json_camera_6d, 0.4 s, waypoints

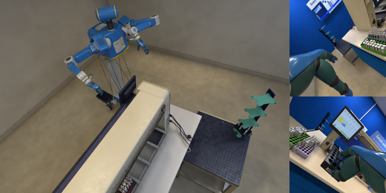R -411 -27 1626, 31 73 61, 75 21 -63, 23, tips 16 30 124, 24 68 125, 6 68 125. L -23 -462 1822, 9 65 76, -80 -40 44, 96, tips 15 12 123, 21 -106 124, 4 -106 125. Base. Camera 1693, -9 -65 -76
{"right": {"position": [-0.411, -0.027, 1.626], "rotation": [0.585, -0.650, 0.485, 0.751, 0.208, -0.626], "gripper": 0.023, "thumb": [0.016, 0.030, 0.124], "index": [0.024, 0.068, 0.125], "middle": [0.006, 0.068, 0.125]}, "left": {"position": [-0.023, -0.462, 1.822], "rotation": [-0.592, 0.647, -0.481, -0.801, -0.404, 0.442], "gripper": 0.096, "thumb": [0.015, 0.012, 0.123], "index": [0.021, -0.106, 0.124], "middle": [0.004, -0.106, 0.125]}, "base": [0.000, 0.000, 0.000]}

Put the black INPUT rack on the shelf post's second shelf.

{"right": {"position": [-0.411, -0.028, 1.626], "rotation": [0.584, -0.652, 0.484, 0.751, 0.207, -0.627], "gripper": 0.008, "thumb": [0.017, 0.044, 0.119], "index": [0.023, 0.061, 0.124], "middle": [0.006, 0.059, 0.122]}, "left": {"position": [-0.023, -0.462, 1.822], "rotation": [-0.591, 0.648, -0.480, -0.801, -0.404, 0.442], "gripper": 0.096, "thumb": [0.015, 0.012, 0.123], "index": [0.021, -0.106, 0.124], "middle": [0.004, -0.106, 0.125]}, "base": [-0.014, 0.046, -0.001]}
